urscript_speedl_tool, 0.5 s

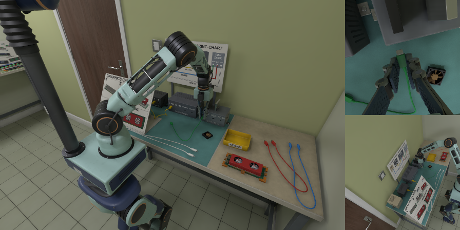R 174 604 889, 5 100 -2, 87 -5 -49, 15. Base. Camera 1527, -1 56 83, 100 2 0

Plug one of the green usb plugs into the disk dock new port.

speedl(in_tool([0.016, 0.005, 0.018, 0.00, 0.00, 0.04]), a=5)
rq_move(240)
set_base([0.000, 0.000, 0.000])
